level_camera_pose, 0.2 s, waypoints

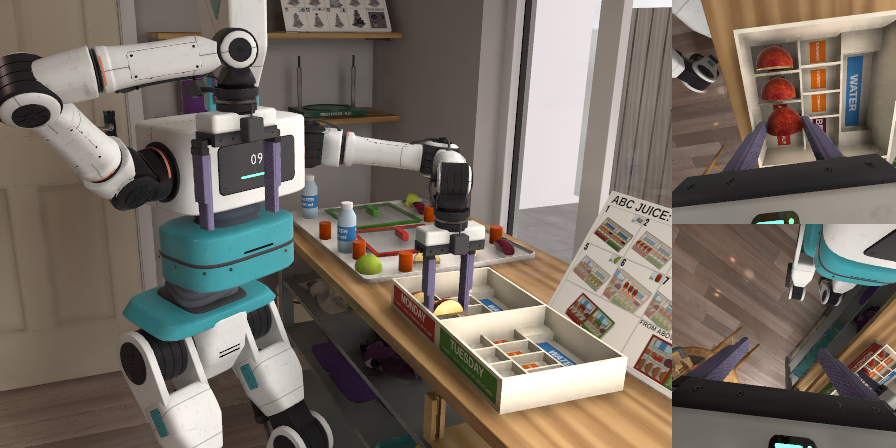R -154 296 1035, 0 100 0, 66 0 75, 128. L 221 539 1212, -1 100 0, 94 0 35, 67. Base. Camera 1394, 0 29 96, 100 0 0
R461574509500600500566500575128 L555635553499600500594500535067 B500500500

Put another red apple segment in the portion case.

L555639553500600500594500535064
